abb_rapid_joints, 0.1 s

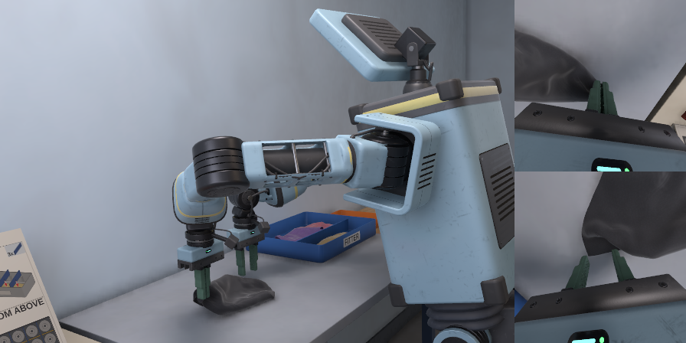R joints 90 -14 -96 47 -97 80 -117, 494 112 50, 0 0 -100, 2 100 0, 42. L joints 113 62 -123 106 -92 66 -137, 429 364 73, 1 0 -100, 1 100 0, 2. Torso joints 497. Base. Camera -451 1272 534, 60 -78 -14, -79 -60 -5
T_ROB_R: MoveAbsJ [89.9,-14.3,-96.3,46.6,-96.8,79.6,-116.6], vmax, fine, tool0;
T_ROB_R: g_MoveTo 42.0;
T_ROB_L: MoveAbsJ [113.1,61.8,-122.9,105.9,-92.1,65.6,-137.1], vmax, fine, tool0;
T_ROB_L: g_MoveTo 2.4;
Set_torso [497.2];
Set_base [0.0,0.0,0.0];

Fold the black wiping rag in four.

T_ROB_R: MoveAbsJ [88.4,-16.1,-96.8,42.5,-97.1,78.4,-119.3], vmax, fine, tool0;
T_ROB_L: MoveAbsJ [113.1,61.8,-122.9,105.9,-92.1,65.6,-137.2], vmax, fine, tool0;
T_ROB_L: g_MoveTo 0.0;
Set_base [0.1,-0.1,0.0];
